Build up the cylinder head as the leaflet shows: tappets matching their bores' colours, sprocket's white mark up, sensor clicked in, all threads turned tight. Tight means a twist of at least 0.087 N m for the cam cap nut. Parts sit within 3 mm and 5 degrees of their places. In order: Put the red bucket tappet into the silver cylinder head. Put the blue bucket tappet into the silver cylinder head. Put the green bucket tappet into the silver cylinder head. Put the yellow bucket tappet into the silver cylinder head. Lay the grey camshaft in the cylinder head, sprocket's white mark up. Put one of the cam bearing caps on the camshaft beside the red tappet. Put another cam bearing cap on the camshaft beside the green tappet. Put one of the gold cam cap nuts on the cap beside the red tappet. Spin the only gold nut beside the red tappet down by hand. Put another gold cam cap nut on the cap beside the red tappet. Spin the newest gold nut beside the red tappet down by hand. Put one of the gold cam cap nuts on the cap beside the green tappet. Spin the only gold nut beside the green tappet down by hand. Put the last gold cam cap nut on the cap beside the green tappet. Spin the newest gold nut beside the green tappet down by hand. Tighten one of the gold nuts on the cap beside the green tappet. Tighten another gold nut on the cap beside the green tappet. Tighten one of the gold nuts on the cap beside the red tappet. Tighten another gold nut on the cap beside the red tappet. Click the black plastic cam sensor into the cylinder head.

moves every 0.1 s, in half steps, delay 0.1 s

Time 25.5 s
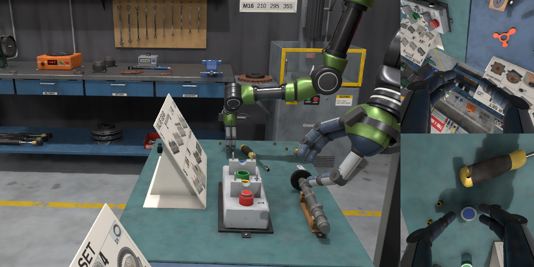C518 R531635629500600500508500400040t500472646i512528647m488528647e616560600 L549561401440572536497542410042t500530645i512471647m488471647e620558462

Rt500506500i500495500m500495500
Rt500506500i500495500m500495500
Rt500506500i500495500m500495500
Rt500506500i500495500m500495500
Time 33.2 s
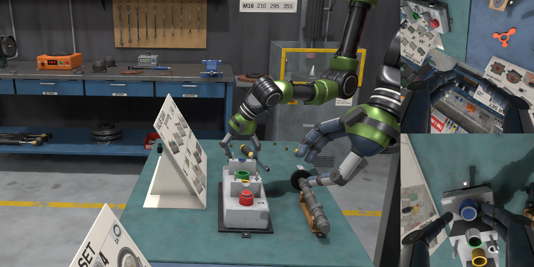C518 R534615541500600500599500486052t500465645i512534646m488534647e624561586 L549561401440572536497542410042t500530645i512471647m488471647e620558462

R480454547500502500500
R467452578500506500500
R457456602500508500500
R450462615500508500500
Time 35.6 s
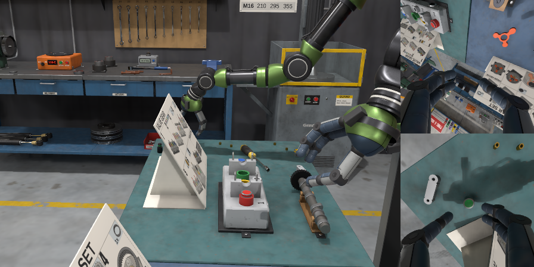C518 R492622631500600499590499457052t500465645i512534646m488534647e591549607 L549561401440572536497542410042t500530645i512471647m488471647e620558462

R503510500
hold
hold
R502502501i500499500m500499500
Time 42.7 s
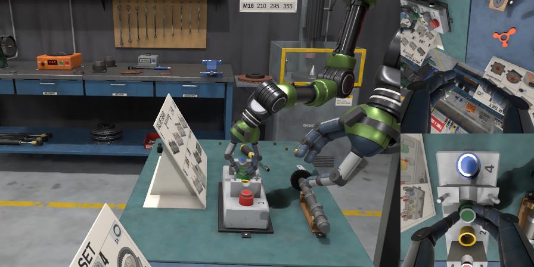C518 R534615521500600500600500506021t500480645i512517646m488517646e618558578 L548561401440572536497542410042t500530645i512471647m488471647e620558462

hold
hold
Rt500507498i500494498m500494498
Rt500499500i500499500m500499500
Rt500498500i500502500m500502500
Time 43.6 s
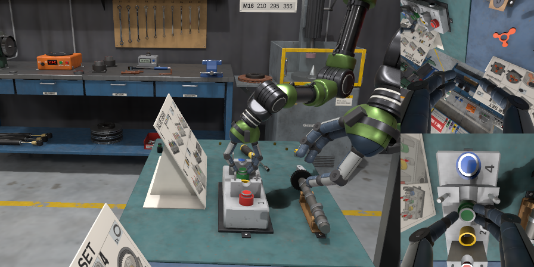C518 R534615521500600500600500506027t500475645i512520646m488520646e617558578 L549561401440572536497542410042t500530645i512471647m488471647e620558462

Rt500491500i500519500m500518500
Ri500509500m500508500
Ri500501500m500501500
hold
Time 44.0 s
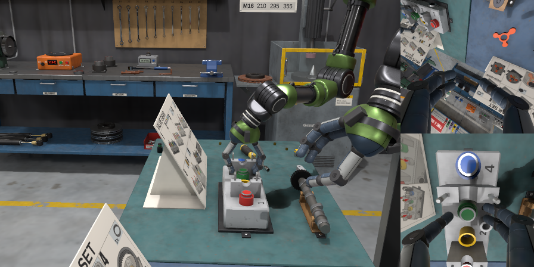C518 R534615521500600500600500506053t500466645i512536646m488535646e618558578 L549561401440572536497542410042t500530645i512471647m488471647e620558462

hold
R504484505498502499500
R506460509498504499500
R520442527500512500500
R541440555500524500500
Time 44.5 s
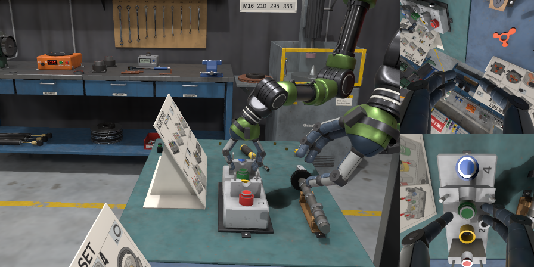C518 R534611522500600500600500505052t500466645i512535646m488534646e618558579 L548561401440572536497542410042t500530645i512471647m488471647e620558462

R561454585500536500500
R573474603500546500500
R578492610501550498500
R580504611501554498500
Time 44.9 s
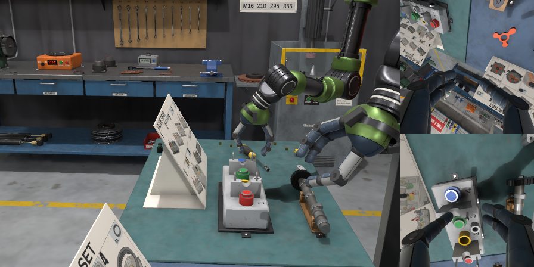C518 R544604536500600499599500483052t500465645i512534646m488534646e626561586 L549561401440572536497543410042t500530645i512471647m488471647e620558462

R578510613501558498500
R578514613501562498500
R578518613503564500500
R581520612503564500500
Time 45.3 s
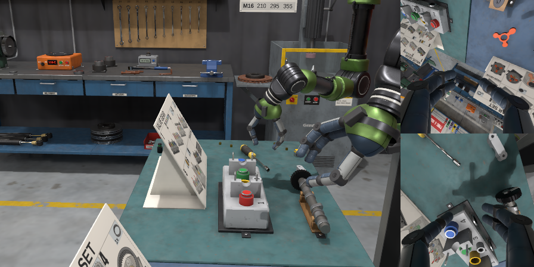C518 R558605555500600499587500450052t500465645i512534646m488534646e640562597 L549561401440572536497543410042t500530645i512471647m488471647e620558462

R580522611503564500500
R580524611500566500500
R577526611500566500500
R578528610500564500500
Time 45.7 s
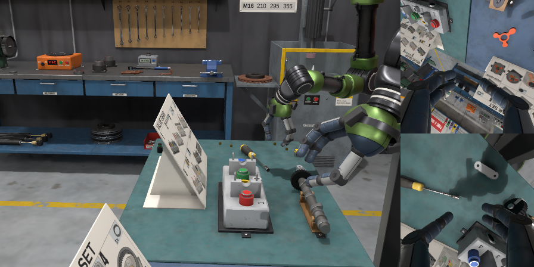C518 R571609574500600499561500421052t500465645i512534646m488534646e653561606 L549561401440572536497542410042t500530645i512471647m488471647e620558462

R578528610501562498500
R579530608501560498500
R579530608503558500500
R578532607503554500500
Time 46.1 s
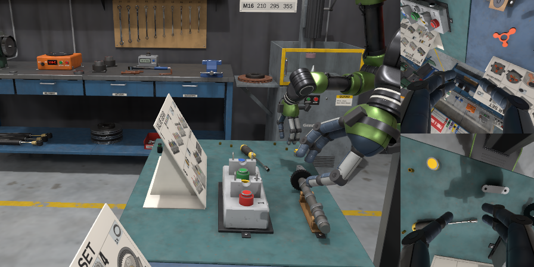C518 R584614593500600499527499404052t500465645i512534646m488534646e668557609 L549561401440572536497542410042t500530645i512471647m488471647e620558462

R576534606503548500500
R571536599501542498500
R561540585500534500500
R547544564502524501500
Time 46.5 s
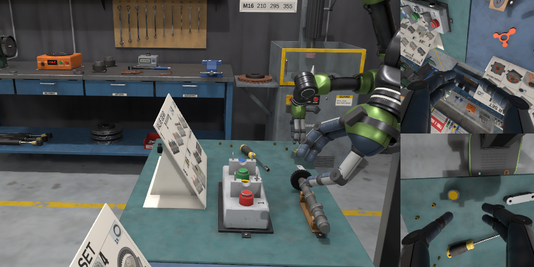C518 R597620612500600499499499400052t500465645i512534646m488534646e681553601 L549561401440572536497542410042t500530645i512471647m488471647e620558462

R531538543
R516524522503506500500
hold
hold
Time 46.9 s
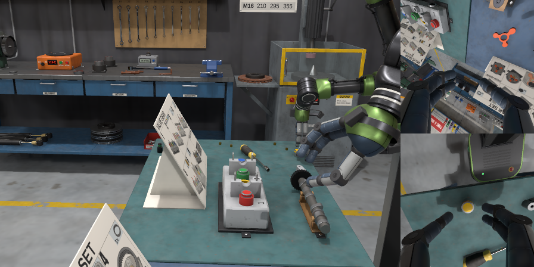C518 R602626618500600500490500400052t500465645i512534646m488534646e684551592 L549561401440572536497542410042t500530645i512471647m488471647e620558462

hold
R499520502t500504501i500496501m500496501
R498540503
R498550503t500504500i500495500m500495500
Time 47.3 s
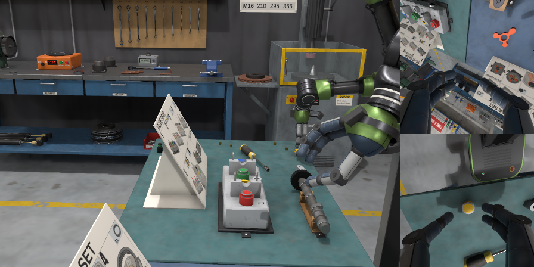C518 R602628618500600500490500401049t500467645i512533647m488533647e684551592 L549561401440572536497542410042t500530645i512471647m488471647e620558462

R499546502t500505500i500495500m500495500
R502528501t500505500i500494500m500495500
R502514501t500505500i500495500m500495500
Rt500505500i500495500m500495500
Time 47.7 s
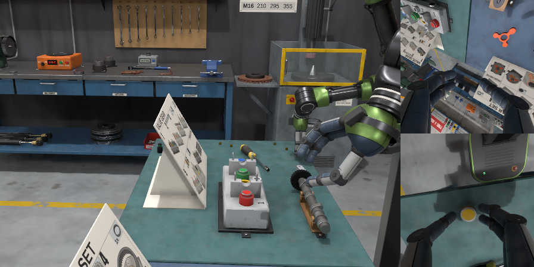C518 R602635619500600500490500401038t500473646i512527647m488527647e681552592 L549561401440572536497542410042t500530645i512471647m488471647e620558462

Rt500505500i500495500m500495500
Rt500505500i500495500m500495500
Rt500505500i500495500m500495500
Rt500505500i500495500m500495500
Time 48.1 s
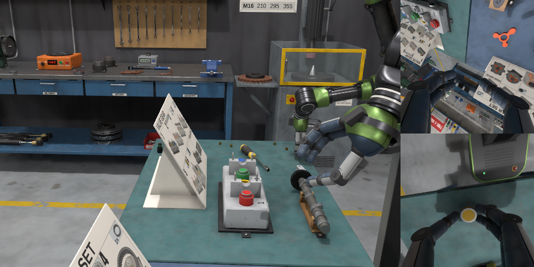C518 R602635619500600500490500401027t500478646i512522647m488522647e681552592 L549561401440572536497542410042t500530645i512471647m488471647e620558462

Rt500502500i500494500m500495500
Rt500504499i500497499m500497499
Rt500510496i500493497m500493497
Rt500516493i500489495m500489495
Rt500517493i500488495m500488496
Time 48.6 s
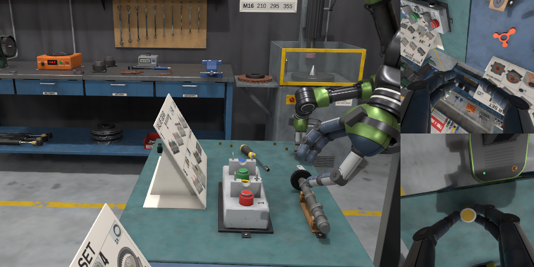C518 R602635619500600500490500401022t500480645i512520647m488519647e681552592 L549561401440572536497542410042t500530645i512471647m488471647e620558462

Ri500487496
hold
Rm500487496
R498496499500498500500t500514495
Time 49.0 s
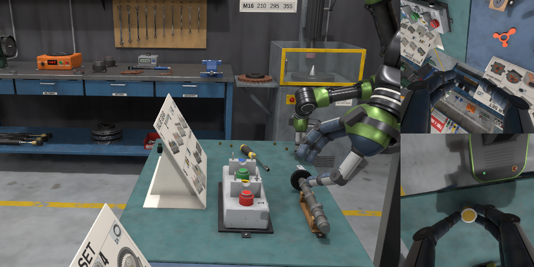C518 R602635619500600500490500401021t500482645i512520647m488520646e681552592 L549561401440572536497542410042t500530645i512471647m488471647e620558462

R491474486500494500500
R479450467500490500500
R465436439500482500500
R451436419500472500500
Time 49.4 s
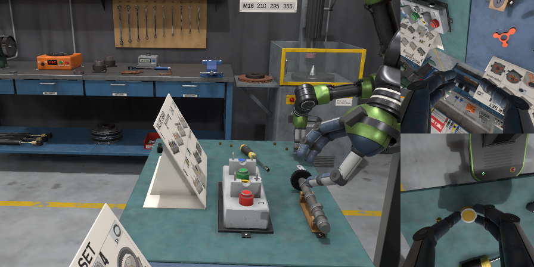C518 R599630615500600501494501400021t500481645i512519647m488519646e682552595 L549561401440572536497542410042t500530645i512471647m488471647e620558462

R441442404498466499500
R439446398497462500500
R438448395497458500500
R437448394497454500500
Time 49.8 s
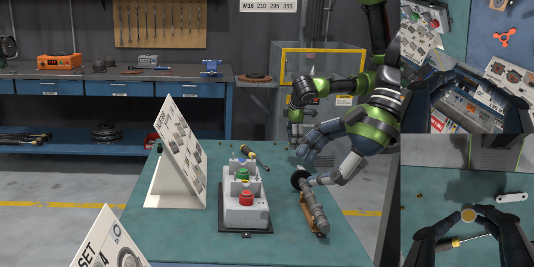C518 R590620599500600501514501401021t500481645i512519647m488519646e675555607 L549561401440572536497542410042t500530645i512471647m488471647e620558462

R437448394498452499500
R436450395498450499500
R436452395498448499500
R436452395497448500500
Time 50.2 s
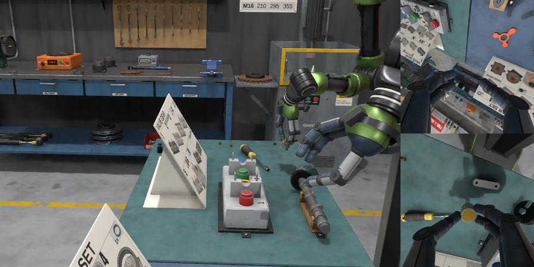C518 R578611580500600501542501409021t500481645i512519647m488519646e661559610 L549561401440572536497542410042t500530645i512471647m488471647e620558462

R437452394497448500500
R437454394499446502500
R438458392500446500500
R437462394500446500500
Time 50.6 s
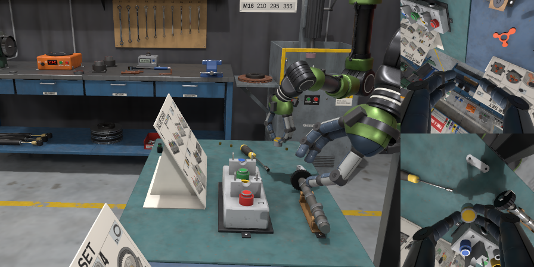C518 R567603561500600501569500428021t500481645i512519647m488519646e647562603 L548561401440572536497542410042t500530645i512471647m488471647e620558462

R435464392497448500500
R435468392497448500500
R436472391497448500500
R436476391499450502500
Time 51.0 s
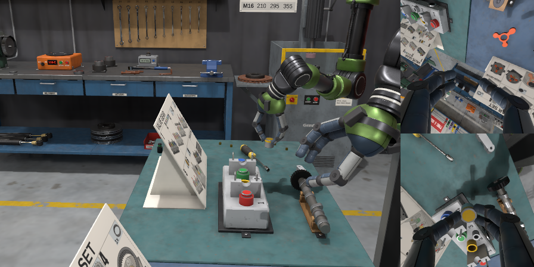C518 R555597542500600501588500453021t500481645i512519647m488519646e634562592 L549561401440572536497542410042t500530645i512471647m488471647e620558462

R435480390499452502500
R433484389499454502500
R432492390497456500500
R435504392497460500500
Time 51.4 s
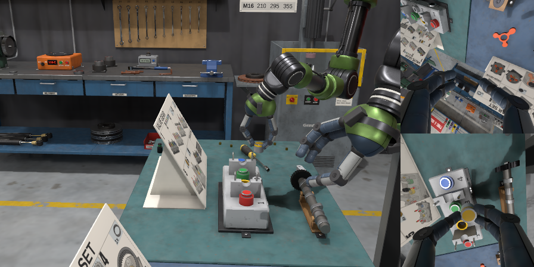C518 R544594522500600501598500481021t500481645i512519647m488519646e622559579 L549561401440572536497542410042t500530645i512471647m488471647e620558462

R444528404497464500500
R455550422499470502500
R473566453499478502500
R488566479497486500500
